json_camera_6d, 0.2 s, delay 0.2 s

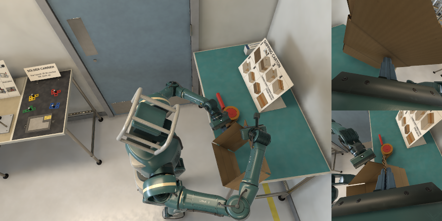R 416 88 1217, 6 -14 99, 98 -20 -9, 3. L 359 152 1365, 49 87 -3, -86 48 -18, 0. Base. Camera 1468, -11 -52 -85
{"right": {"position": [0.416, 0.088, 1.217], "rotation": [-0.214, -0.968, -0.128, 0.975, -0.204, -0.085], "gripper": 0.003}, "left": {"position": [0.359, 0.152, 1.365], "rotation": [0.141, -0.108, -0.984, -0.862, 0.476, -0.175], "gripper": 0.000}, "base": [0.000, 0.000, 0.000]}

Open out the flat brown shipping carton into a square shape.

{"right": {"position": [0.427, 0.063, 1.252], "rotation": [-0.077, -0.988, -0.134, 0.992, -0.089, 0.087], "gripper": 0.000}, "left": {"position": [0.355, 0.133, 1.369], "rotation": [0.140, -0.165, -0.976, -0.828, 0.521, -0.207], "gripper": 0.000}, "base": [0.000, 0.000, 0.000]}
